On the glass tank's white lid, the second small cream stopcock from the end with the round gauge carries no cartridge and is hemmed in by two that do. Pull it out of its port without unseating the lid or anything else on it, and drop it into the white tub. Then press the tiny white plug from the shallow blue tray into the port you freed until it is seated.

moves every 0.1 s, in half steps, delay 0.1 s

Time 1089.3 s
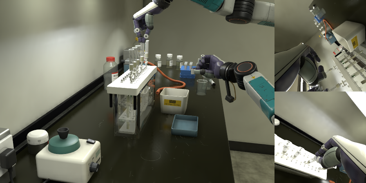C517 R510533518500600500409500541000t516544622i524554621m506551623r492529571l483531564e605506543 L555560515404500528472500404000t517466604i519438605m507464587r491468578l482468570e612573401

R500516500t506537475i495482492m498481488r499500498l501500499
Rt509543464i494477488m498476483r500499496l501500497
Rt508538468l501500497
Rt503511494i496491497m500498499r500500496
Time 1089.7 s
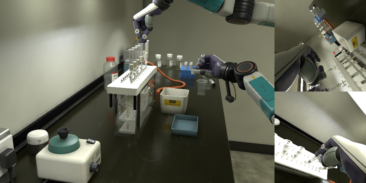C517 R510534518500600500409500541000t515557616i524551620m505541617r492529570l483531562e605507544 L555560515404500528472500404000t517466604i519438605m507464587r491468578l482468570e612573401

Rt506522484i496485493m499493495
R502508500t506521485i496486493m499493496
Rt507524482i496483492m499491494r499501498 L498500500
Rt507525481r499500497l501500500 L498500502
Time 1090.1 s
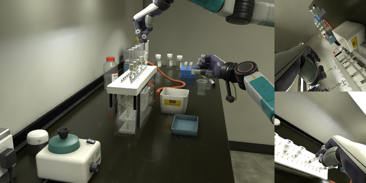C517 R510534517500600500409500541000t514556616i523550620m505541617r492529567l483531560e605507543 L555560515404500527473500404000t517466604i519438605m507464587r491468578l482468570e612573401

R502508500t504514492i498491496m499497498r499500498
Rt503509495i499494498m499500499r500500497l500500498
Rt500493504i501502501m500508503r500500496l500500496
Rt500493503r500501498l501500500
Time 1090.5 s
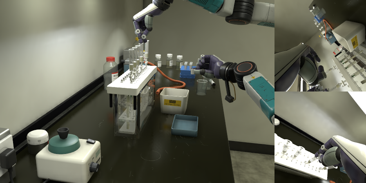C517 R510534518500600500409500541000t516556617i526549620m505542618r492529566l483531559e605507544 L555560515404500528472500404000t517466604i519438605m507464587r491468578l482468570e612573401

Rt501498501i499499500m500505502r500499497l501500498
Rt500494502i500501500m500505502r500499497l501500498
Rt499490504i501502501m500507503r500500499l501500501
Rt498490504r499501504l501500506
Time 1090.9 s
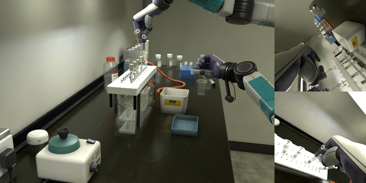C517 R510534518499600500409500541000t515555617i526551620m505545618r492528562l483531555e605507544 L555560515404500528472500404000t517466604i519438605m507464587r491468578l482468570e612573401

Rt498491503m499506503r499501507l501500508
Rr499501506l500501507
R500508498i501502501r500501504l500501505
Rr500500501
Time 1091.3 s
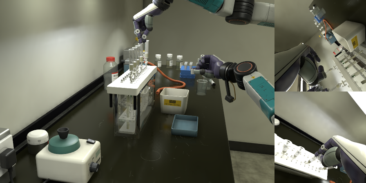C517 R510534518499600500409500541000t515555617i526551620m505545618r492530570l483531563e605507544 L555560515404500528472500404000t517466604i519438605m507464587r491468578l482468570e612573401

Rt497491503i502502501m499506504r500500499l501500501
Ri502503501
Rm498506504
R506508501
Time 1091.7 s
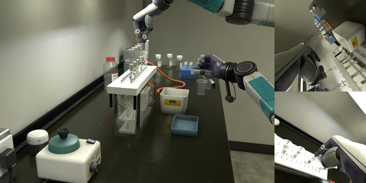C517 R510534518499600500409500541000t515554616i527552620m504544618r492530571l483531564e605507544 L555560515404500528472500404000t517466604i519438605m507464587r491468578l482468570e612573401

R506508499m498507503 L498500500
R506506499
R506506501t497492503
hold
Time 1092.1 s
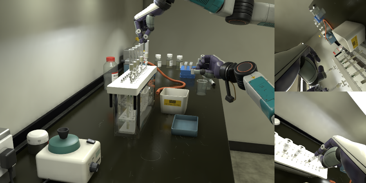C517 R511534518499600500409500541000t515554616i527552620m504546619r492530571l483531563e605507545 L555560515404500528472500404000t517466604i519438605m507464587r491468578l482468570e612573401

hold
R504506501
R506506503
R505502505
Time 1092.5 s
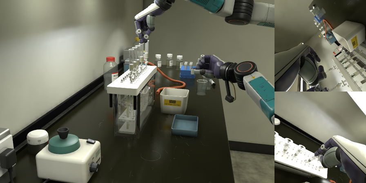C517 R512534518500600500409500541000t515553616i527553621m504546619r492530571l483531563e605507546 L555560515404500528472500404000t517466604i519438605m507464587r491468578l482468570e612573401

R504498503
R502494500
R502488500
R502480500
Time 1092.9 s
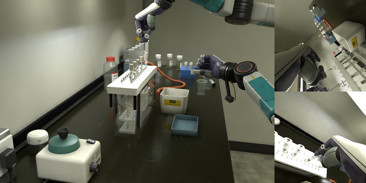C517 R512533518500600500409500541000t515553617i528553621m504546619r492530571l483531563e605507546 L555560515404500528472500404000t517466604i519438605m507464587r491468578l482468570e612573401

R500476500
R500474498
R504474499
R502482500
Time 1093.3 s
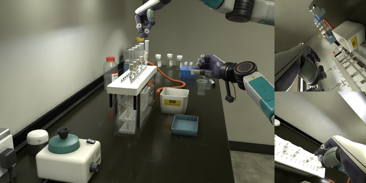C517 R512528518500600500409500541000t515553617i528554621m503547619r492530571l483531563e606504544 L555560515404500527473500404000t517466604i519438605m507464587r491468578l482468570e612573401

R500494502
R500500502
Ri499500500
R504496499t497493502i500499500 L503498496t500502500i499499500
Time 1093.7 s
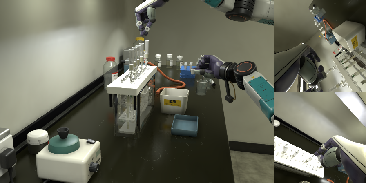C517 R512527518500600500409500541000t515552617i528554621m503547619r492530571l483531563e606503544 L555560515404500528472500404000t517466604i519438605m507464587r491468578l482468570e612573401

R513480496t497483505i501508502m499513505r500500501l500500502 L505496487t500506500i499495500
R525464497t497464506i501519503m499529505r499501503l500501505 L506496477t500509501i499492501
R546462506501498504500t497456504i500533502m499538502l500501506 L512494468t500510501i499490501
R563470524502496509500t500467500i499528500m501529499r500501503l500501506 L513492462t499510502i499490500
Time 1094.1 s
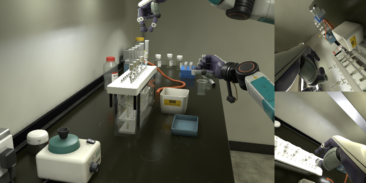C517 R516521518500600500409500541024t512528623i529567623m502568624r491531574l482531566e606502546 L556559512404500528472500404011t517473604i518432605m507464587r491468578l482468570e613572398

R576484543504494511500m502517498r500501503l500501502 L514490458t498511503i498489502
R582492552506492513500t501494499i497507499m502506499r500500502l500501502e545518618 L517490454t498511507i498489507
R585496555505492515500i497502500m502502500 L517490450i498492508
R587498555505492515500t501500500 L515488450t499505504
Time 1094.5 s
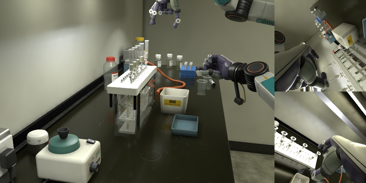C517 R532518527489599504407488536072t513504622i526590623m504591623r491531578l482532570e613505569 L559557502404500528472500404031t516486610i515418610m507464587r491468578l482468570e617569389

R585500556505492515500t501501500m501500500 L513490452t500502502
R583502556506494513500i499500500 L515490454t500501501
R581508556504494513500m501499500 L514490458
R578512553504492513500 L512492459
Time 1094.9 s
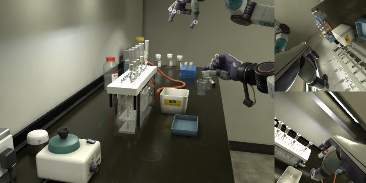C517 R550518539476597507408475530071t514505622i525590623m505591623r491531578l482532570e626510590 L562555491404500528472500404035t515490613i515415614m507464587r491468578l482468570e623563378

R570516552504492513500t501500500m501499500e579520566 L511492463
R562518548504494511500e577514555 L510492467
R555516541504496509500e571516546 L510494469
R550514536504496509500e568518539 L511494472
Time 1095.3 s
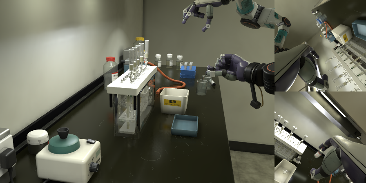C517 R564522551466594508409466525071t515505622i524590623m506590623r491531578l482532570e643515605 L564554483404500528472500404035t515490613i515415614m507464587r491468578l482468570e629558371

R543512530502496509500e565510532 L509492475
R534512527503496507500 L504496476
R527510521503496505500 L504498480
R521504516501496504500 L505496485
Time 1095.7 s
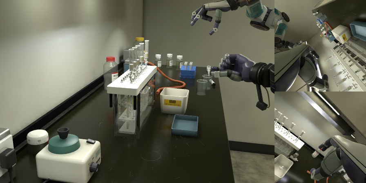C517 R573524557460591509411459521070t515505622i524590623m506590623r491531578l482532570e658517612 L566553478404500528472500404035t515490613i515415614m507464587r491468578l482468570e634554366

R515502509
L502498498
R500500502
hold
